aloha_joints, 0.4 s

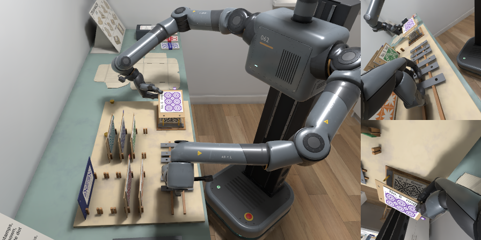R joints 28 79 -45 83 120 -103 59, 368 -393 108, -65 76 -10, -5 -17 -98, 0, tips 17 39 123, 24 54 125, 6 54 124, -14 43 56. L joints 57 26 -55 64 97 -74 -77, 584 25 36, 0 0 -100, 37 93 0, 13, tips 17 -26 108, 26 -67 109, 6 -43 75, -13 -40 67. Torso joints 637. Base. Camera 924 459 814, -48 -59 -65, -80 60 3
[0.988, 0.457, -0.966, 1.112, 1.687, -1.299, -1.336, 0.13, 0.017, -0.026, 0.108, 0.026, -0.067, 0.109, 0.006, -0.043, 0.075, -0.013, -0.040, 0.067, 0.480, 1.381, -0.791, 1.443, 2.095, -1.794, 1.034, 0.00, 0.017, 0.039, 0.123, 0.024, 0.054, 0.125, 0.006, 0.054, 0.124, -0.014, 0.043, 0.056, 0.637, 0.000, 0.000, 0.000]

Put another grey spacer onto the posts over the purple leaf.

[0.990, 0.452, -0.967, 1.103, 1.688, -1.304, -1.348, 0.14, 0.017, -0.026, 0.108, 0.025, -0.067, 0.109, 0.006, -0.043, 0.074, -0.013, -0.040, 0.066, 0.483, 1.370, -0.796, 1.427, 2.091, -1.799, 1.042, 0.00, 0.021, 0.063, 0.112, 0.023, 0.038, 0.118, 0.006, 0.043, 0.118, -0.013, 0.042, 0.056, 0.637, 0.000, 0.000, 0.000]
